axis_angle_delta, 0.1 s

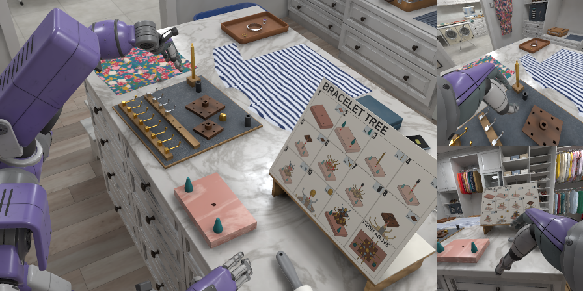R 474 -220 1041, 20 74 -64, 91 11 41, 96, tips 15 -12 123, 21 106 124, 4 106 125, -13 107 122. L 468 614 1063, 45 -1 -89, -1 -100 1, 23, tips 15 -20 124, 15 -74 126, 6 -43 74, -10 -40 66. Base. Camera 388 -826 1904, 11 76 -64, 99 -15 0

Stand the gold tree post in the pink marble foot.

right thumb: 0.0 0.0 0.0; index: 0.0 0.0 0.0; middle: 0.0 0.0 0.0; ring: 0.0 0.0 0.0
left position: 1.0 5.4 -1.4; rotation: 0.04 -0.17 0.98 15.2; gripper: 2.3; thumb: 0.0 0.0 0.0; index: 0.0 0.0 0.0; middle: 0.0 0.0 0.0; ring: 0.0 0.0 -0.1
base: 0.0 0.0 0.0
